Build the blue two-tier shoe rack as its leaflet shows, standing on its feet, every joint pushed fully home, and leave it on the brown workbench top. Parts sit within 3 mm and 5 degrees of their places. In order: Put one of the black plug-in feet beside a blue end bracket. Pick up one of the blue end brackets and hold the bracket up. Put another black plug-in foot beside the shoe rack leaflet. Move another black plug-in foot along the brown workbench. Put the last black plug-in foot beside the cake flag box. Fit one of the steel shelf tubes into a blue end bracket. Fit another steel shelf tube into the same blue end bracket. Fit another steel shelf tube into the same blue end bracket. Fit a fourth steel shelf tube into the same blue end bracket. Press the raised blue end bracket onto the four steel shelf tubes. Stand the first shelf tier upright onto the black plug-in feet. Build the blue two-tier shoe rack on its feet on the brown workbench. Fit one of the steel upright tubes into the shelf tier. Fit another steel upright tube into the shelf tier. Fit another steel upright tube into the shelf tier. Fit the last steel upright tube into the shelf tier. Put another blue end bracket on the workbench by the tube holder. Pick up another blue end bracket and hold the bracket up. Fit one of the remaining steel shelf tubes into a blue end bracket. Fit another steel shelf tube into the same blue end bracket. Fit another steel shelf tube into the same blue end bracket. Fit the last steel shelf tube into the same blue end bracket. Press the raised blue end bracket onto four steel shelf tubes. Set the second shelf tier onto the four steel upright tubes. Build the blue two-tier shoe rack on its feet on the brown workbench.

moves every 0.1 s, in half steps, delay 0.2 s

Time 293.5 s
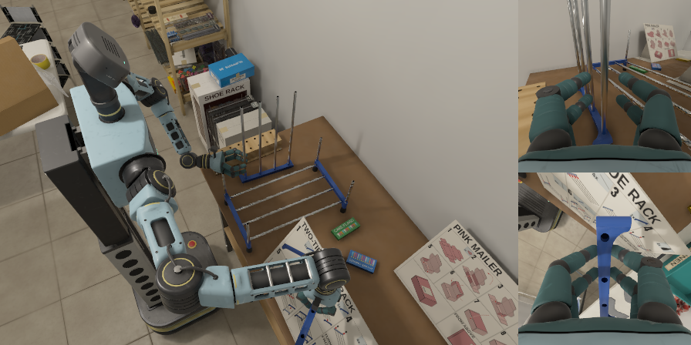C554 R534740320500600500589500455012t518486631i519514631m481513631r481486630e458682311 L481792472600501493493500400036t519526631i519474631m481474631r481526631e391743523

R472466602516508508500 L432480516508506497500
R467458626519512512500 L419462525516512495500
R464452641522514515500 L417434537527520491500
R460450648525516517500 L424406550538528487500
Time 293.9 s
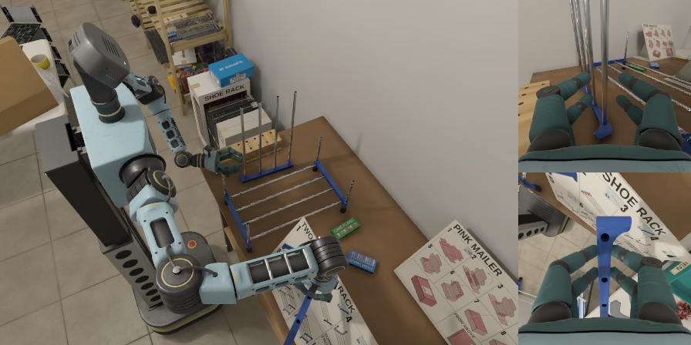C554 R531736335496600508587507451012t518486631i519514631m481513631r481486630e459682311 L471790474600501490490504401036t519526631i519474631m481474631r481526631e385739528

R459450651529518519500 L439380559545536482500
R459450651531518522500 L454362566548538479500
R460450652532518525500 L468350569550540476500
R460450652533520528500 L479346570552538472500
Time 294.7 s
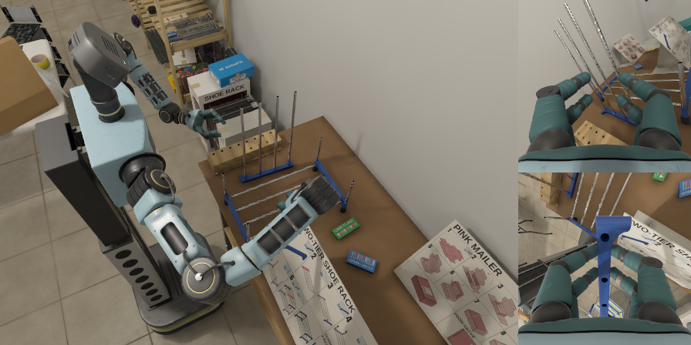C554 R519721381479590539571541443012t518486631i519514631m481513631r481486630e473698319 L458750491589494454464552423036t519526631i519474631m481474631r481526631e357702543

R460452652534520535500 L512342562544536461500
R460452652535518537500 L516340557543536459500
R460452652535518537500 L523338549540536455500
R462452653534516539500 L528338538537536452500
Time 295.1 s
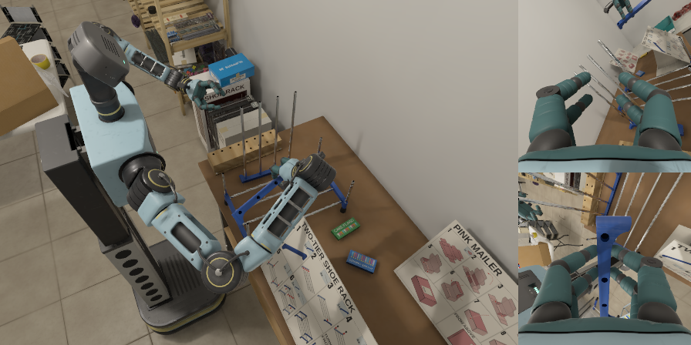C554 R513713406469576557556563446012t518486631i519514631m481513631r481486630e481705329 L460725501576491435463576446036t519526631i519474631m481474631r481526631e350695541

R460452652532516538500 L532346525534534450500
R460452652532514538500 L533360510530532452500
R460452652531514537500e524526556 L531384500525526459500e575492519
R460452652529512537500e531528591 L525414490518520469500
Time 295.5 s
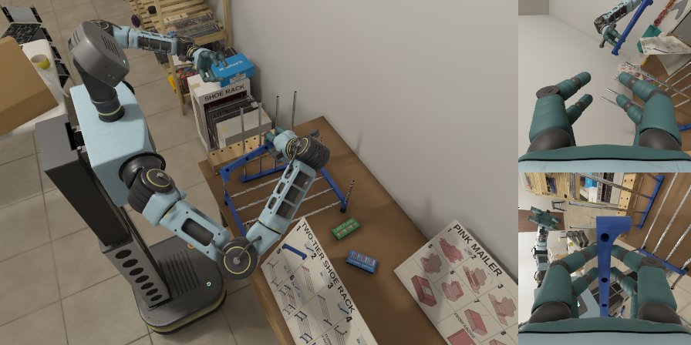C554 R507705431461558572536581454012t518486631i519514631m481513631r481486630e488711341 L464700507558489420477593471036t519526631i519474631m481474631r481526631e358694544

R460452652527510536500 L516444490511512478500
R460450652525508535500
R460450654524508532500 L502488496
R460450654523508529500
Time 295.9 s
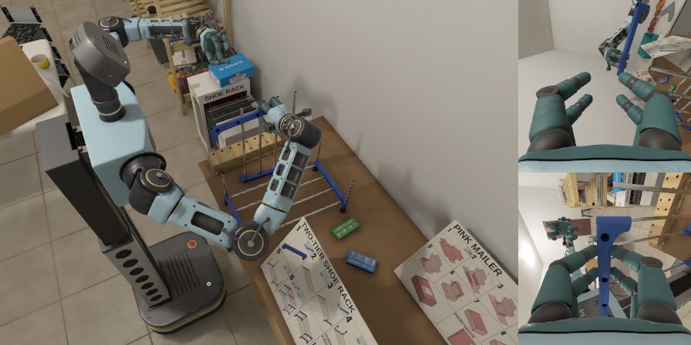C554 R501698456455538581516593466012t518486631i519514631m481513631r481486630e492715356 L468686506547489413490598482036t519526631i519474631m481474631r481526631e366693546

R461454646521506526500
R464458632518506522500
R471466608514504518500
R478474581509504513500
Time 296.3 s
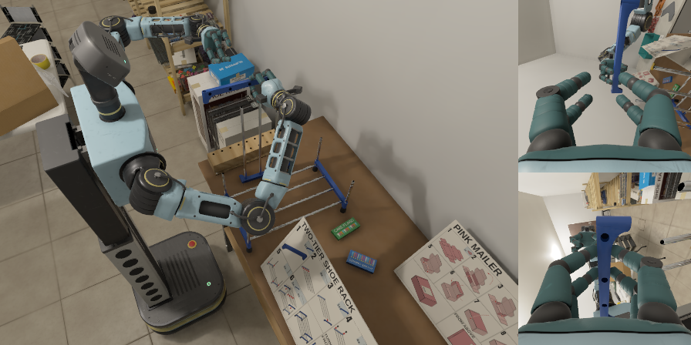C554 R495690481453520586499597477012t518486631i519514631m481513631r481486630e494716374 L468686506547488412492598482036t519526631i519474631m481474631r481526631e366693546

R485482553
R491490527504502504500
R496496509
hold
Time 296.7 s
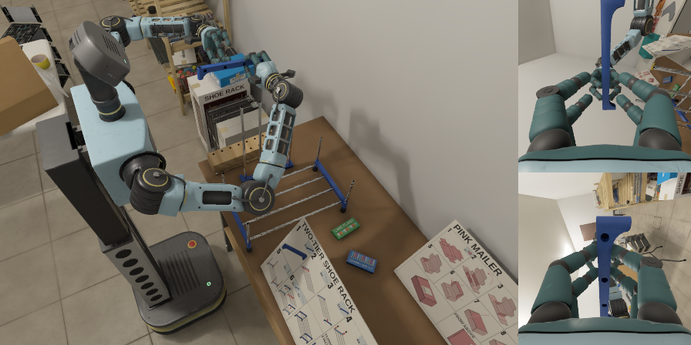C554 R492685495453513587492598481012t518486631i519514631m481513631r481486630e494715384 L468686506547488412492598482036t519526631i519474631m481474631r481526631e366693546

hold
hold
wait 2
R498498495 L498498495
R499498493 L499498493
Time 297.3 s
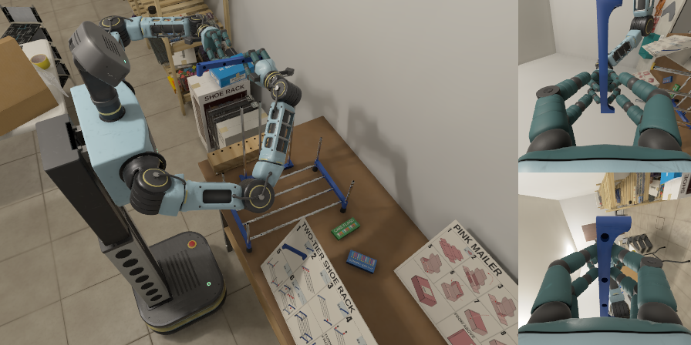C554 R491685495453512588492598482012t518486631i519514631m481513631r481486630e494716384 L468686506547488412492598482036t519526631i519474631m481474631r481526631e366693546

hold
L499498493
hold
hold
hold
